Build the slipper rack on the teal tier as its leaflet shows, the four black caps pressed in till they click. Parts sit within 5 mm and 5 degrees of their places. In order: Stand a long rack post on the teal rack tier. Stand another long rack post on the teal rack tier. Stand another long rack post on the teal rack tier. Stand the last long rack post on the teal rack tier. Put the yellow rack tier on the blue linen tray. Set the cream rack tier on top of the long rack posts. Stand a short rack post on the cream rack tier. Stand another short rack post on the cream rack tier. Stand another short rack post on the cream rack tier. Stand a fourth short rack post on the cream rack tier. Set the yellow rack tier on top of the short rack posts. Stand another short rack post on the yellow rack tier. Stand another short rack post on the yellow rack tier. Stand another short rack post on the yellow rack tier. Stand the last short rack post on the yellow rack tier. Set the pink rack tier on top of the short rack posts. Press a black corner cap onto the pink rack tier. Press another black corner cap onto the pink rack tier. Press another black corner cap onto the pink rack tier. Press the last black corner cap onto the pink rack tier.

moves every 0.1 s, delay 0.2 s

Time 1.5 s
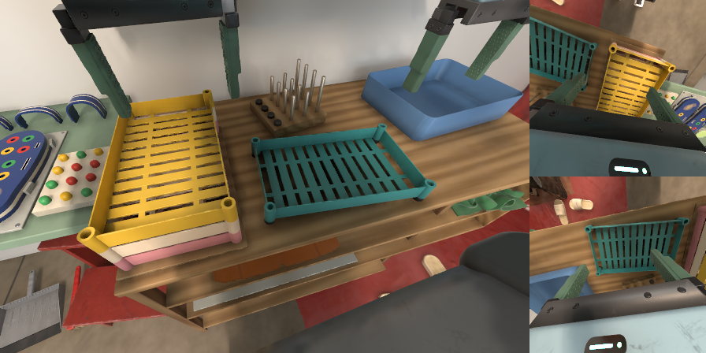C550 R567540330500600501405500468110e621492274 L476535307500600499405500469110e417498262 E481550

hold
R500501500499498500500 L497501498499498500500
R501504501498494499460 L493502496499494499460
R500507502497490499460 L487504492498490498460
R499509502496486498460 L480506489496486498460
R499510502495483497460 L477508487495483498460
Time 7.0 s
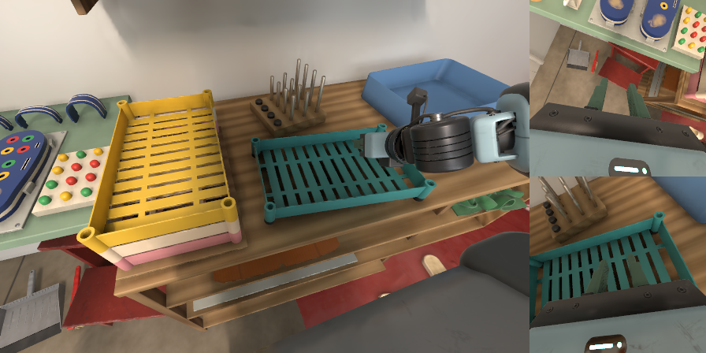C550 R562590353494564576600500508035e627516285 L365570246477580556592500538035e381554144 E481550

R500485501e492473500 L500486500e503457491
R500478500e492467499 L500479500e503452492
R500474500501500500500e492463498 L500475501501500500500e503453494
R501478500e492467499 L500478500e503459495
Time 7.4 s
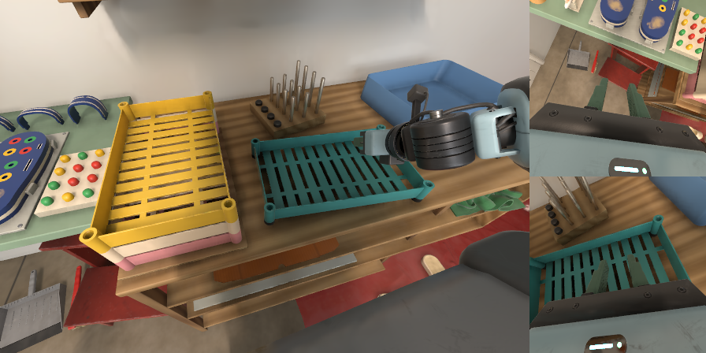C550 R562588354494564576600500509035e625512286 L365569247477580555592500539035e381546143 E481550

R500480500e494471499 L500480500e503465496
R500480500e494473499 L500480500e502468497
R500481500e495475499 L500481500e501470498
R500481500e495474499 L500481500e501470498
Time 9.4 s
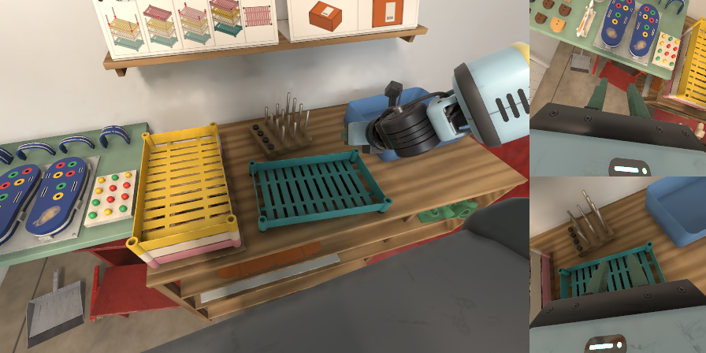C550 R558593366494564576600500509035e609503298 L361573259477580555592500539035e379524153 E481550

B500488509
B500485512
B500481515
B501478518
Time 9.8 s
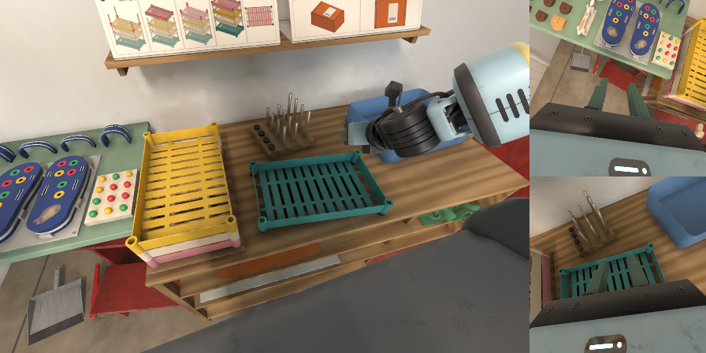C550 R558593366494564576600500508035e610503298 L361573260477580555592500539035e379524153 E481550

B501475521
B501472523
B501469525
B501467527
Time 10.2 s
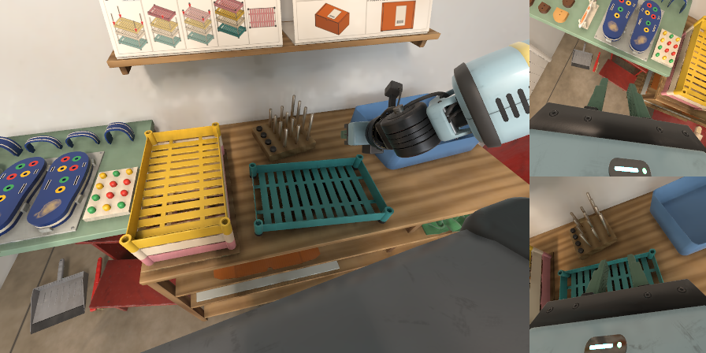C550 R558593366494564576600500508035e610503298 L361573259477580555592500539035e379524153 E481550

B501465529
B501464530
B501462531
B501462531
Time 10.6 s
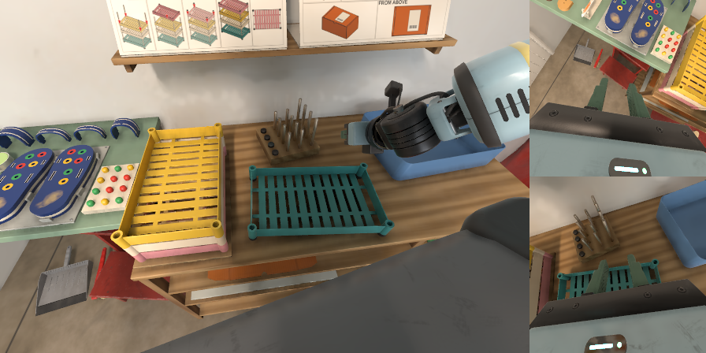C550 R558593366494564576600500508035e609503298 L361573259477580556592500539035e379524152 E481550

B501462531
B501461532
B501461532
B502463531
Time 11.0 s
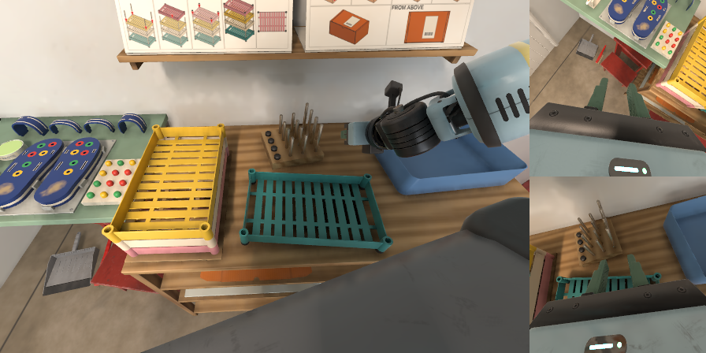C550 R558593366494564576600500508035e609503298 L361573259477580556592500539035e379524152 E481550

B502465529
B501466528
B500468526
B500470524
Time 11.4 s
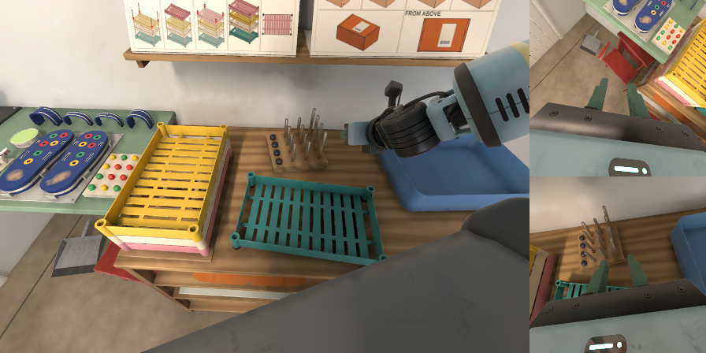C550 R558593366493564576600500508035e609503298 L361573259477580556592500539035e379524152 E481550

B501473522
B501476520
B501480517
B500483514
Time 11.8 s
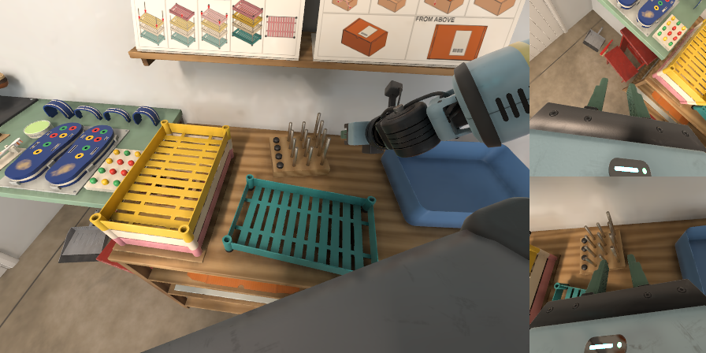C550 R558593366493564576600500508035e609503298 L361573259477580556592500539035e379524153 E481550

B500487511
B500490508
B500494505
hold
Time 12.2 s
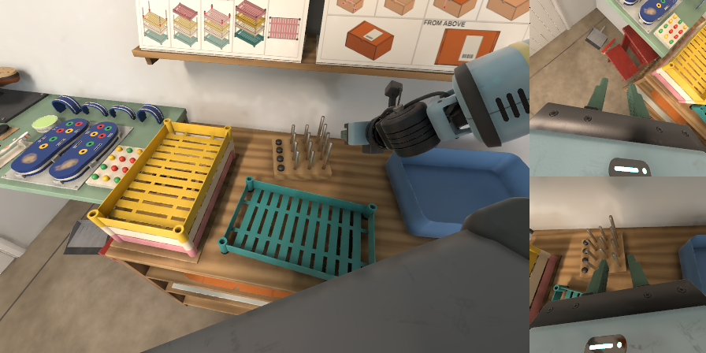C550 R558593366493564576600500508035e609503298 L361573259477580555592500539035e379524152 E481550

hold
hold
E492491
E477473
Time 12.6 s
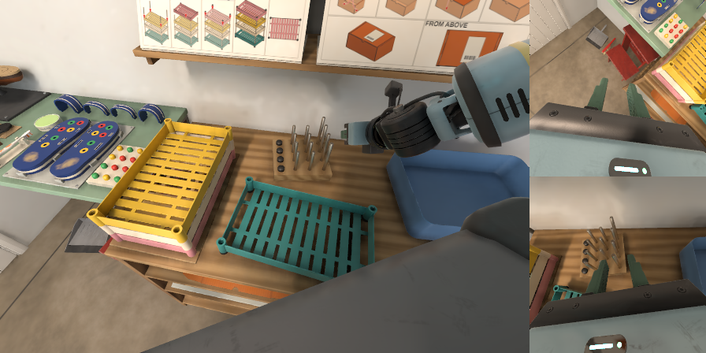C550 R558593366493564576600500509035e609503298 L361573259477580555592500539035e379524152 E481550

E465459
E467461
hold
hold
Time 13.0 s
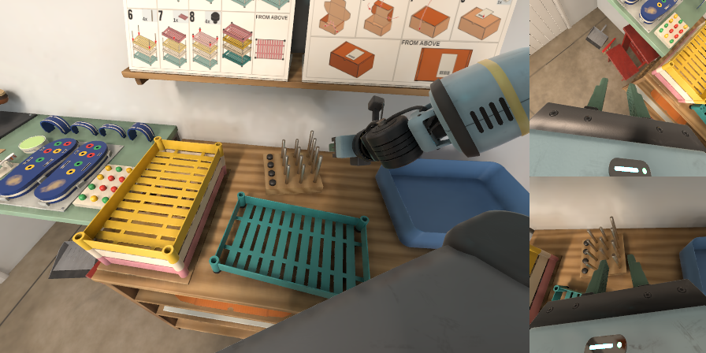C545 R548595369488564576599500516035e604505305 L359575248473580554589500545035e385525143 E477545

hold
hold
hold
hold
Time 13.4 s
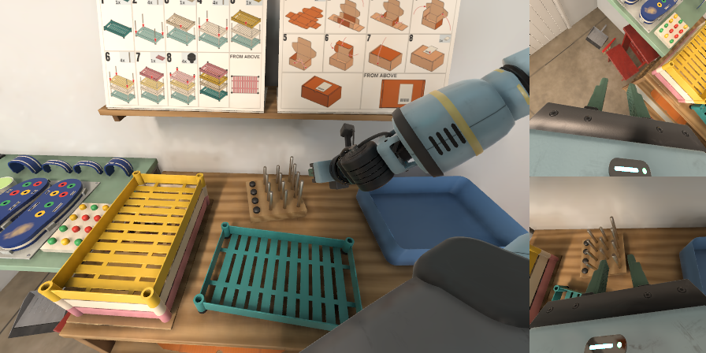C540 R538597371483564575597500523035e598507311 L358577237469580552586500552035e392527134 E473540

hold
R498507500501500500500
R496515500502500500500
R494525500503499501500
R492531501504499501493
R492532501504499501500
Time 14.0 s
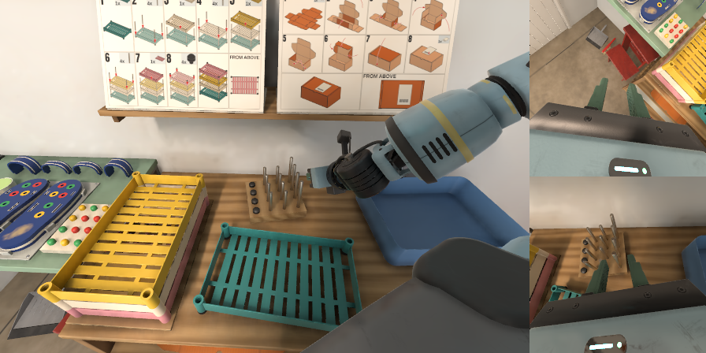C540 R537601371482563576597500523035e598510314 L358577237469580552586500552035e392527134 E473540

R492528502504498501500
R494520505503499501500
R496513507
R498507505
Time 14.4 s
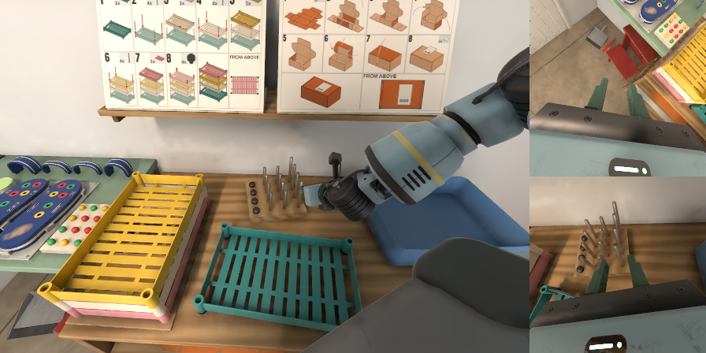C540 R534613372480559579597500525035e594522321 L358577237469580551586500552035e392527134 E473540

hold
hold
hold
R500500500
hold
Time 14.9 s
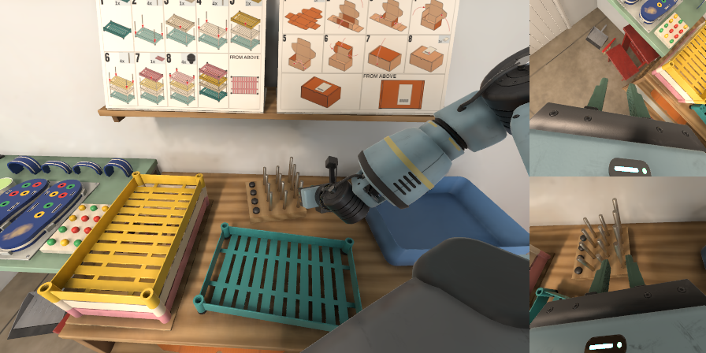C540 R532616374480558579597500525028e592525323 L358577237469580552586500552035e392527134 E473540

hold
R499502507501499500500
R498504513
R497508517
R496510519
R495512519
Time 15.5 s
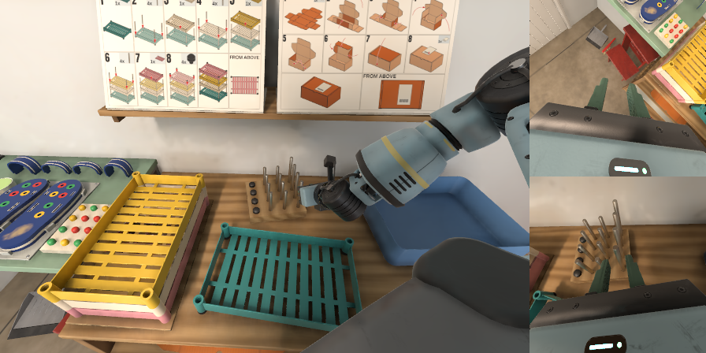C540 R532618378479557580597500525028e591526324 L358577237469580552586500552035e392527134 E473540

R495512518
R496511515
R497509511
R498504506
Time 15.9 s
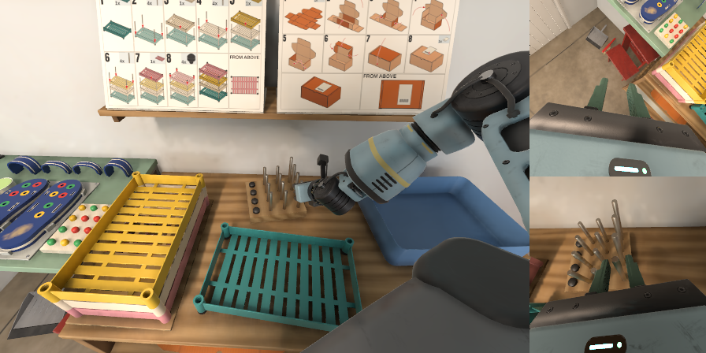C540 R530623386479557579597500525028e586530326 L358577237469580551586500552035e392527134 E473540

R499501502
hold
R500500500500500500472
hold
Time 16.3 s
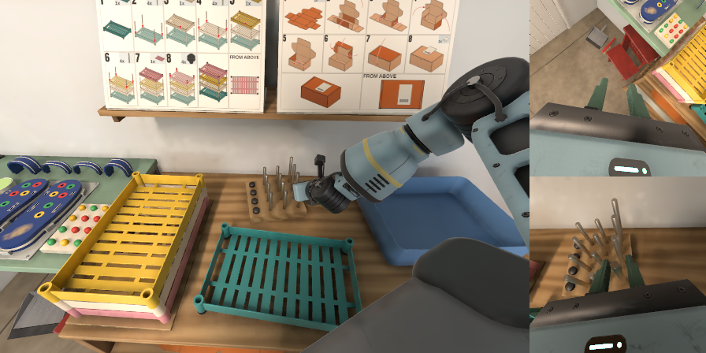C540 R529624388479557580597500525028e584532327 L358577237469580552586500552035e392527134 E473540

hold
hold
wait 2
R500494500
R500488500500500501500
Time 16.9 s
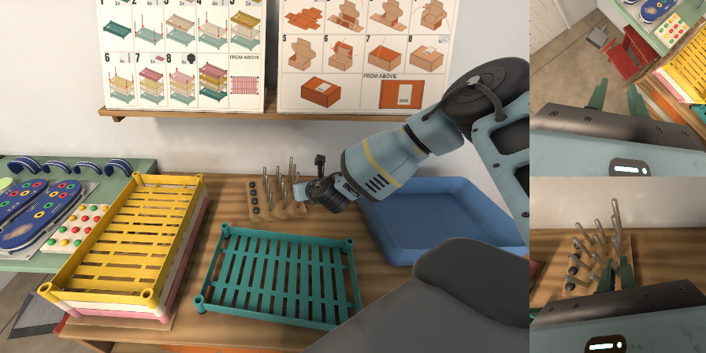C540 R529624388479557580597500525011e584532327 L358577237469580552586500552035e392527134 E473540

R500481500
R502477499499499500500
R508474495499496500500
R515475488500493500500
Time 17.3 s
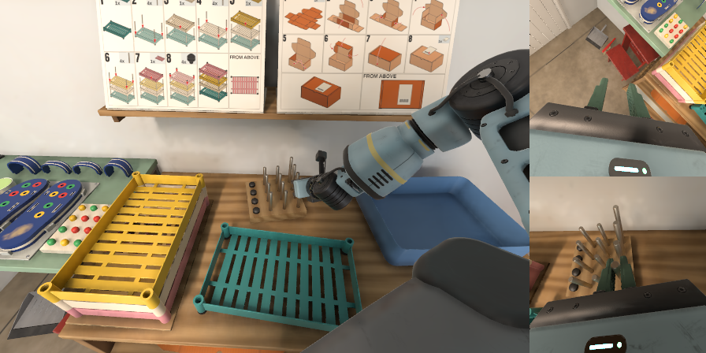C540 R529620388479557580597500526011e585528326 L358577237469580552586500552035e392527134 E473540

R525475479501488500500
R530476473501484501500e568499460
R525482472502485502500e562509460
R517489476503489502500e545513467
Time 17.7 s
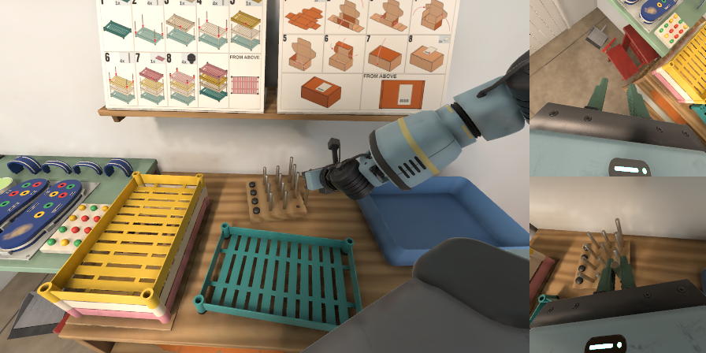C540 R534610384473557577594500533011e599521318 L358577237469580552586500552035e392527134 E473540

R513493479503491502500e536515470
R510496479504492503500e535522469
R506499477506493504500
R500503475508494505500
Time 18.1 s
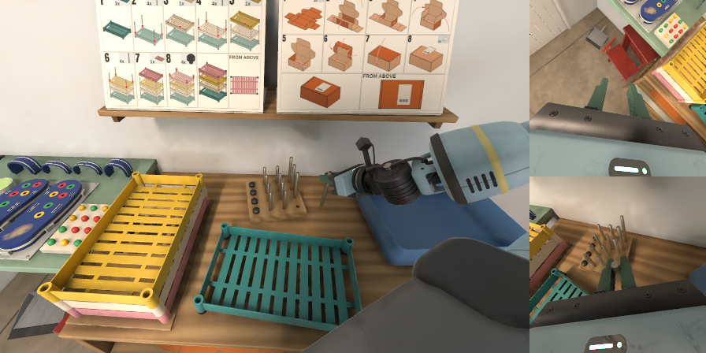C540 R544603372455553572585501552011e621525302 L358577237469580552586500552035e392527134 E473540

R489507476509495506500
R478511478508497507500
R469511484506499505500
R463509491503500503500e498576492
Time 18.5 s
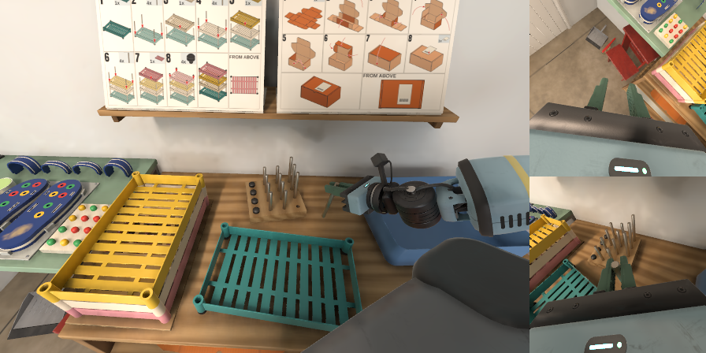C540 R544603362445542573580500560011e631538293 L358576237469580552586500552035e392527134 E473540

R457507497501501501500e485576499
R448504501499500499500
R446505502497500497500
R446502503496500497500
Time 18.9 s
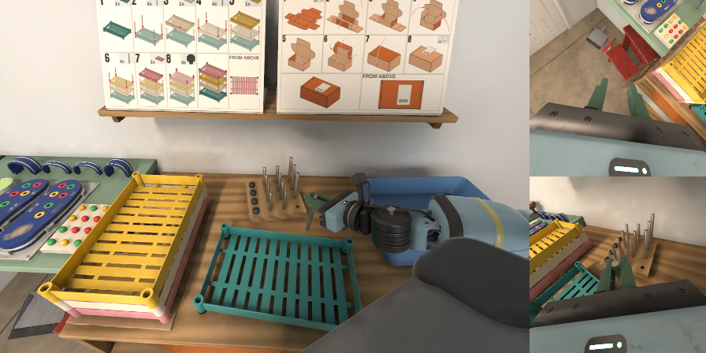C540 R528608358443534575580501560011e629569291 L358576237469580552586500552035e391527134 E473540

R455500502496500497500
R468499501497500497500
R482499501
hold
